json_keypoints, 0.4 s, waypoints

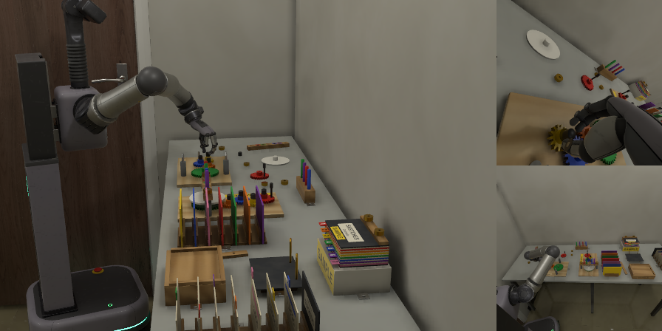R 451 -209 59, 0 0 -100, 50 -87 0, 19, tips 12 23 105, 20 54 105, 5 55 105, -8 35 49. Base. Camera -186 -2178 655, 36 88 -30, 93 -38 -1
{"arm": {"points": [450.3, -208.9, 178.6, 440.9, -192.1, 58.6, 460.4, -226.2, 58.7], "thumb": [11.7, 22.6, 104.6], "index": [19.6, 53.9, 104.8], "middle": [5.1, 55.0, 105.3], "ring": [-8.3, 34.8, 48.9]}, "base": [0.0, 0.0, 0.000]}

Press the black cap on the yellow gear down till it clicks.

{"arm": {"points": [449.8, -209.0, 187.3, 440.1, -191.6, 67.2, 460.4, -226.9, 67.4], "thumb": [11.8, 22.8, 104.7], "index": [19.6, 56.1, 104.9], "middle": [5.1, 55.6, 105.3], "ring": [-8.3, 33.7, 55.2]}, "base": [-0.1, -0.1, 0.000]}
